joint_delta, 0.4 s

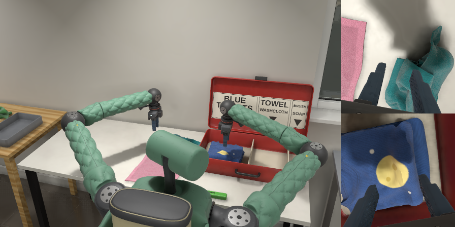R joints 97 32 -87 95 96 -96 -27, 814 -72 155, 0 0 -100, -100 0 0, 58. L joints 111 51 -107 90 103 -90 -53, 852 366 161, 0 0 -100, 100 0 0, 36. Torso joints 458. Base. Camera -824 -317 1146, 85 29 -44, 32 -95 -3

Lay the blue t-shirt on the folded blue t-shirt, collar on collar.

R472505492532477523524500 L501500500499500499500500
